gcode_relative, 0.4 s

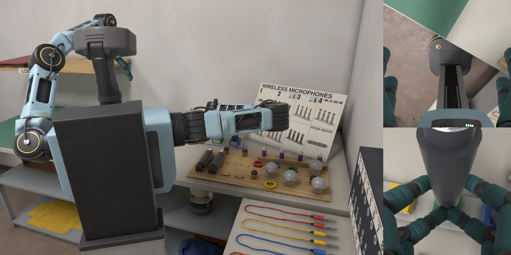R 527 -408 894, 76 -25 -60, -31 -95 0, 28, tips 18 -21 130, 19 23 131, -19 5 126, -19 -5 126. L 482 38 1179, 0 0 -100, 0 -100 0, 112, tips 19 66 131, 19 -66 131, -19 -66 131, -19 66 131. Base. Camera -713 -133 1441, 91 -11 -40, -14 -99 -6

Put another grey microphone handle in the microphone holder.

T1 G91 G1 X-0.1 Y1.5 Z-4.3 A-0.5 B-0.3 C-0.5 S12.8
